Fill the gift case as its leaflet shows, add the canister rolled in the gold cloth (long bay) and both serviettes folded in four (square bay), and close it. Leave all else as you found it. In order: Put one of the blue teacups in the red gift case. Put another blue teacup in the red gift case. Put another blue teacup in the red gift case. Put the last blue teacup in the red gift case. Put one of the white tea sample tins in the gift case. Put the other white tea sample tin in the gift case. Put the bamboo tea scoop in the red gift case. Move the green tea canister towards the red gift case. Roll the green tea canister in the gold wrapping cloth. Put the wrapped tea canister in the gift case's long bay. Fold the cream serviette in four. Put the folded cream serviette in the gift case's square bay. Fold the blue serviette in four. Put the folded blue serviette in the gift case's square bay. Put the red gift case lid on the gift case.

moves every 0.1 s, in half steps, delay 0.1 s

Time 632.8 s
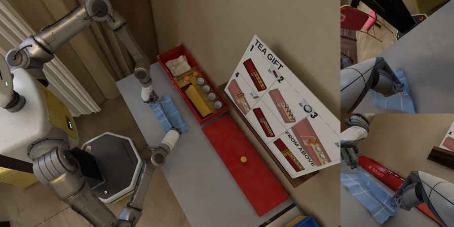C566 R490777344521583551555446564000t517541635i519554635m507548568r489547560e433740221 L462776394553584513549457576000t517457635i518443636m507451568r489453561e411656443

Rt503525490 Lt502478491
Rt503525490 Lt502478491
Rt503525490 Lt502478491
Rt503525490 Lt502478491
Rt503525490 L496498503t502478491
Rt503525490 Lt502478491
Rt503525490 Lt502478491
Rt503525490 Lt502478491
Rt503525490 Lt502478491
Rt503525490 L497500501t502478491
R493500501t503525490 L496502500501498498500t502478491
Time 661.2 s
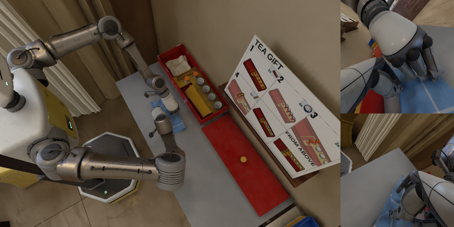C566 R469785364517598512448499585031t513519634i516584635m507547580r489543571e488678275 L488784375519598509449502586000t517458634i518442635m507452567r489454560e416681438

R497506501 Lt501492498
Lt501492498
Rt500499500 Lt501492498
Ri500501500 Lt501493497
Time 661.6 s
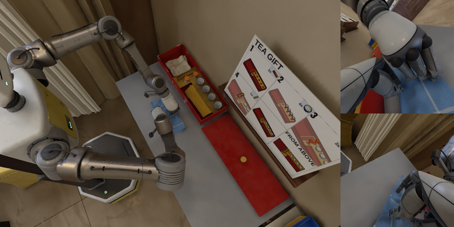C566 R469784364518598512448499585031t513518635i516584636m507547580r489543571e488678275 L488784375519598509449502586000t517457634i518442635m507452567r489454560e416681438

Rt500499499 Lt501493497
Ri500500499 Lt501493497
Lt501492498
Rt500499500 Lt501492498
Lt501492498
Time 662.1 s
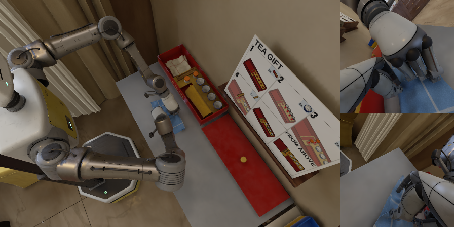C566 R469785364518598512448499585032t513518634i516584635m507547580r489543571e488679275 L488784375519598509449502586000t517458634i518442635m507452567r489454560e416681438

Rt501504500i500495500 Lt501492498
Rt501507501i500492501 Lt501493498
R498506499t502511501i500489501 Lt501493497
Rt502511500i501488500 Lt501493497
Rt502512499i501486499 Lt501493497
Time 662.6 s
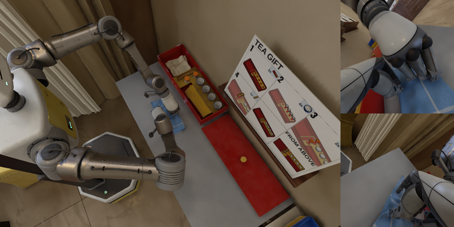C566 R469784364518598512448499585027t514521635i516581636m507547580r489543571e488678275 L488784375519598509449502586000t517457634i518442635m507452567r489454560e416681438

R498508499502500501500t502512499i501491499 Lt501492498
R498506499i501492499 Lt501492498
Rt501503500i501494500 Lt501492498
R496506500501498503500t500503500 Lt501492498
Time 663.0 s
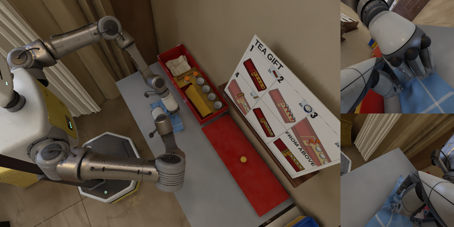C566 R469784364518598513448499585010t515531634i517569635m507547580r489543571e488679274 L488784375519598509449502586000t517458634i518442635m507452567r489454560e416681438

Rt501504500 Lt501493498
Rt500504499i500496499 Lt501493497
Rt501512497i501488496m500500497r500501498 Lt501493497
Rt502518495i503483494r500500497 Lt501493497
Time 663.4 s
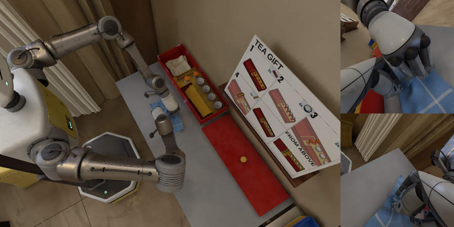C566 R469784364517598513447498585008t515532635i517565636m507547580r489543571e488679274 L488784375519598509449502586000t517457634i518442635m507452567r489454560e416681438

Rt501514496i502488496m500500496r500500497 Lt501492498
Rt500509497i501494498m500500497r500500497 Lt501492498
Rt500506498i501496498m500500497r500500497 Lt501492498
Rt500504499i500498499m500500497r500500497 Lt501492498
